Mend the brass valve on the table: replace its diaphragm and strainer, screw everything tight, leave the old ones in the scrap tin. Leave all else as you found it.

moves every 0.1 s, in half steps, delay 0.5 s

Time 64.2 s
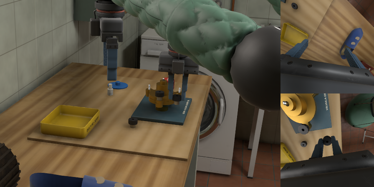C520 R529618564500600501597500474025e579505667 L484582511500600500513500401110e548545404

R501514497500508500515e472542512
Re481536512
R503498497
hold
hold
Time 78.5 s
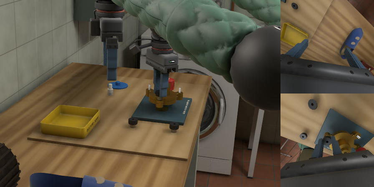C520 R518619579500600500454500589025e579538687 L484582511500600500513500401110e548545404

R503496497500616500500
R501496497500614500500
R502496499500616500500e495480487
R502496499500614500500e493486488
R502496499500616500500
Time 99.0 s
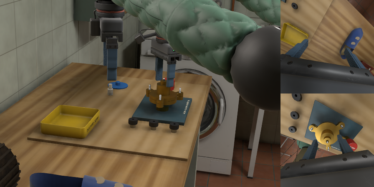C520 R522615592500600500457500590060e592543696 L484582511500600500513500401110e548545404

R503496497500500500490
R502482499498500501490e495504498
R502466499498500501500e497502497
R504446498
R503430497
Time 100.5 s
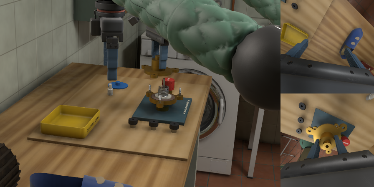C520 R515601593500600500462500593043e592538694 L484582511500600500513500401110e548545404

R440580506501510502500
R468578502
R492566501499502503500
R500554500e473508481
R504534498e475494476
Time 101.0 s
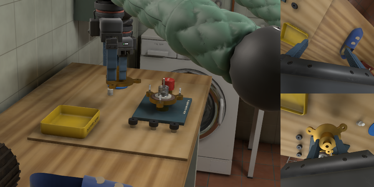C520 R485613596500600500473500596043e577534684 L484582511500600500513500401110e548545404

R503520497500500500518e477488475
R504508498e482494482
Re486500486
R503498501
hold
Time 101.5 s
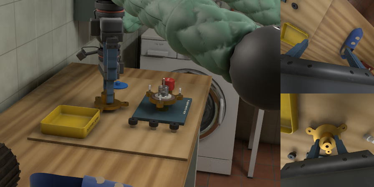C520 R478632597500600500477500597043e569539680 L484582511500600500513500401110e549545403

hold
hold
R504482498
R504466498
R504442498
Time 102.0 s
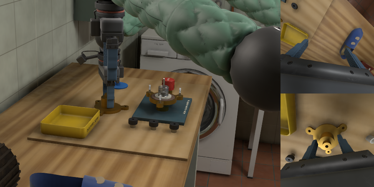C520 R478634597500600500477500597061e568536678 L484582511500600500513500401110e548545404

R506426498
R518416497
R539414495502500499470
R566412492
R590416488500500500500e544492527
R611430486e552502537
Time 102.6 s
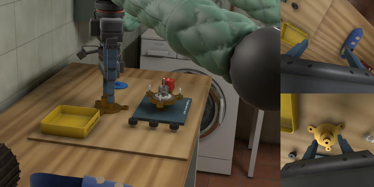C520 R479628597500600499477500597061e569534678 L484582511500600500513500401110e548545404

R618452487e550510537
R616476486e544512532
R607492486e535516527
R586504488e522522521
R563510491e512518512
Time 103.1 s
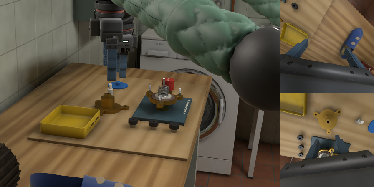C520 R491607596499600500477500597037e580529684 L484582511500600500513500401110e548545404

R534512494e500510504
R516512496
R506508498
R504502498
R504496498
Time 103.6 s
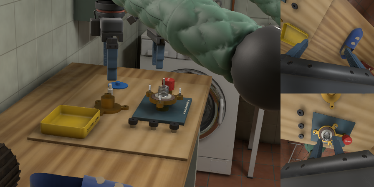C520 R517601593499600500477500597031e594533693 L484582511500600500513500401110e548545404

hold
R504500498
R501518497
R501536497
R501544497
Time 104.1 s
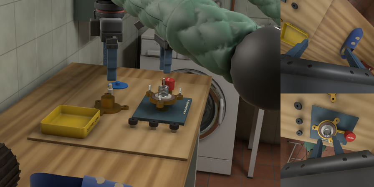C520 R522604592500600500477500597031e595535695 L484582511500600500513500401110e548545404

R502540499
R502528499
R504516498500500500470
hold
hold
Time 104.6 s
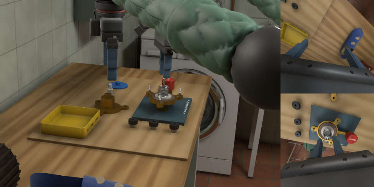C520 R522609592500600500477500597031e594535695 L484582511500600500513500401110e548545404

hold
R502494499
R502484499
R502470499
R496456506
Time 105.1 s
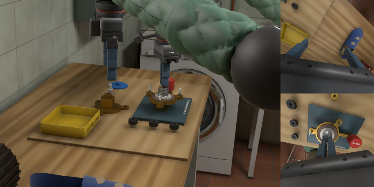C520 R522615592500600500477500597005e593537695 L484582511500600500513500401110e548545404

R486448514501502502500
R469460535500504500500e502506504
R451476555500506500500e500518506
R436498575500506500500e499524507
R426512583501506502500e493522503
R426536583503506501500e486522502
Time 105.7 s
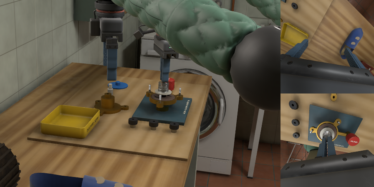C520 R521610593500600500477500597005e594536695 L484582511500600500513500401110e548545404

R436556575503504501500
R452570557501504502500
R468572537501504502500
R485562517
R496550506
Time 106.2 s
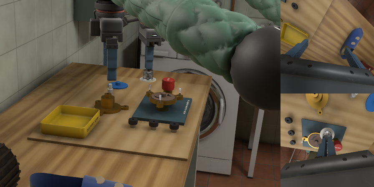C520 R510606606500600499481501598005e597541698 L484582511500600500513500401110e548545404

R502530499
R504518498500500500526
R502506499
R502500499
hold
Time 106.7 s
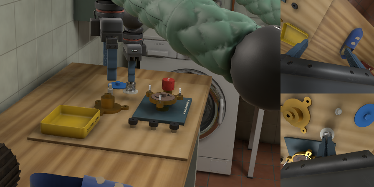C520 R496623621500600500485500599005e594546699 L484582511500600500513500401110e548545403

hold
hold
R503482497
R503462497
R505438496e498488496
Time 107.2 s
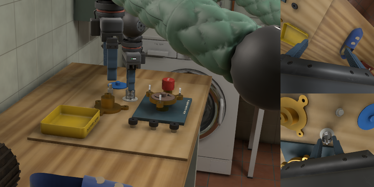C520 R496629621500600500485500599031e593547699 L484582511500600500513500401110e548545403

R510424492500500500504e498484494
R524430475e497480493
R542446454e494478490
R561472433
R576486416
R581498410
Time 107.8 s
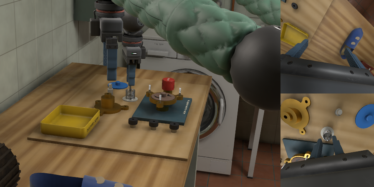C520 R496622621500600500485500599031e595546699 L484582511500600500513500401110e548545403

R580500412
R566504429
R546510450e476488484
R527516471e478500488
R514516486
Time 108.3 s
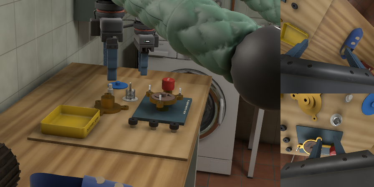C520 R507612608500600500485500599035e596542698 L484582511500600500513500401110e548545403

R505508496
hold
hold
hold
R501520497
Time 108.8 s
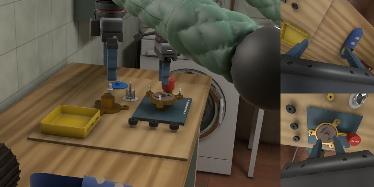C520 R521614593500600500485500599035e593537695 L484582511500600500513500401110e548545404

R501540497
R502540499
R502524499500500500480
R504510498
hold
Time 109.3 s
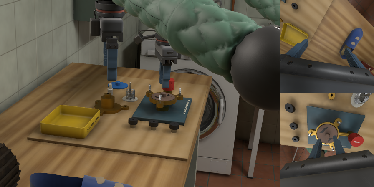C520 R522616592500600500485500599035e592538695 L484582511500600500513500401110e548545404

R504496498501500502495
R502494499
R501482497
R500464496
R490448491
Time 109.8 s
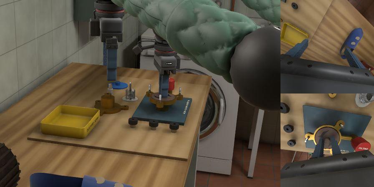C520 R521624592500600500485500599022e590539694 L484582511500600500513500401110e548545404

R473444483
R445456467e445458451
R419476451e419456432
R397490439e404456415
R388496434e400462405
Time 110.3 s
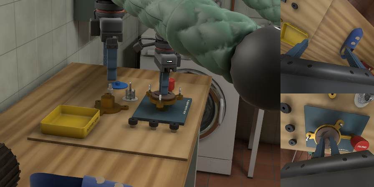C520 R521621592500600500485500599017e591538694 L484582511500600500513500401110e548545404

R388496434e402474405
R389496436
R386496435
R385498433
R385510433
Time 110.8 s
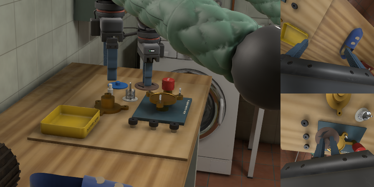C520 R505612583500600500485500599017e578527681 L484582511500600500513500401110e548545404

R389524436
R403542445
R427548461
R458540477
R480524489
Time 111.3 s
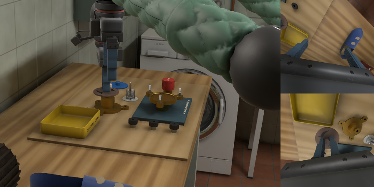C520 R475612566500600500485500599017e556521658 L484582511500600500513500401110e548545404

R497508497
R502500499500500500500
hold
hold
hold
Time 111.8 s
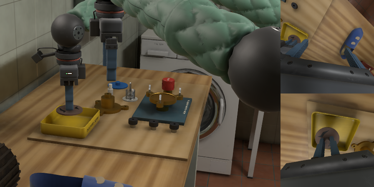C520 R453623554500600500485500599017e540527639 L483582511500600500513500401110e548544404

hold
R503496501
hold
hold
hold
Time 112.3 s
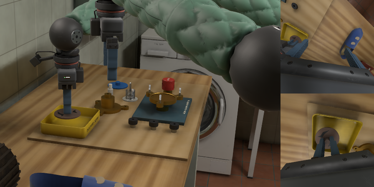C520 R452624554500600500485500599017e539528638 L484582511500600500513500401110e548544404

R504512498
R506528498
R506542498
R504542498
R502532499
R502520499500500500517
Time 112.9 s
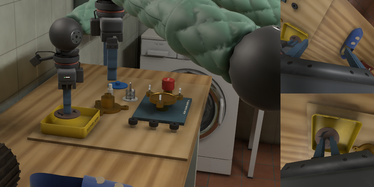C520 R452624554500600500485500599017e540528638 L484582511500600500513500401110e548544404

hold
R504500498
hold
hold
hold
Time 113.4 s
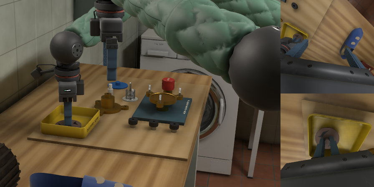C520 R453634554500600500485500599017e537532638 L484582511500600500513500401110e548544404

hold
hold
hold
hold
R502480499
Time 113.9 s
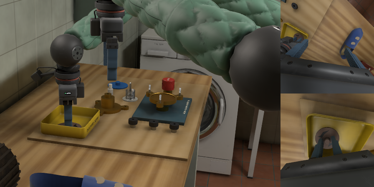C520 R453635554500600500485500599034e537533638 L484582511500600500513500401110e548544404

R502464499
R504442505
R510432518500504500500
R516442543500506500500
R524464568500508500500
R530484593500508500500
R536492611500508500500
